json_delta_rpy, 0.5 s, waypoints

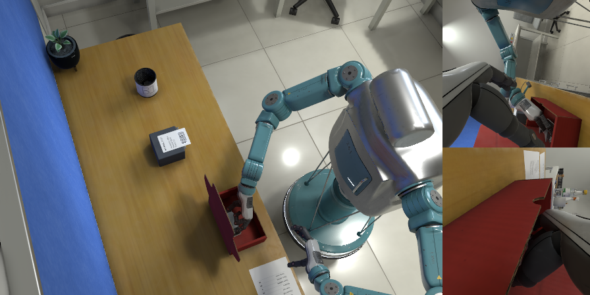R 600 27 29, 66 5 -75, -10 99 -2, 40, tips 14 13 124, 13 92 124, 7 45 63. L 461 215 203, 39 -48 -79, 46 84 -29, 96, tips 15 12 123, 21 -103 125, 4 -106 125. Base. Camera 860 402 1600, -18 -39 -90, -95 31 6

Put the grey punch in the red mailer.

{"right": {"position": {"x": 0.2, "y": -0.2, "z": -1.0}, "rotation": {"roll": -0.1, "pitch": 0.2, "yaw": 0.0}, "grip": 0.53, "thumb": {"thumb_x": 1.0, "thumb_y": -11.7, "thumb_z": -1.0}, "index": {"index_x": 1.4, "index_y": 3.2, "index_z": 0.8}, "middle": {"middle_x": 0.0, "middle_y": 0.0, "middle_z": 0.1}}, "left": {"position": {"x": 0.2, "y": 0.0, "z": -0.1}, "thumb": {"thumb_x": 0.1, "thumb_y": 0.0, "thumb_z": 0.0}, "index": {"index_x": 0.2, "index_y": -2.9, "index_z": -1.1}, "middle": {"middle_x": -0.1, "middle_y": -0.2, "middle_z": 0.0}}}
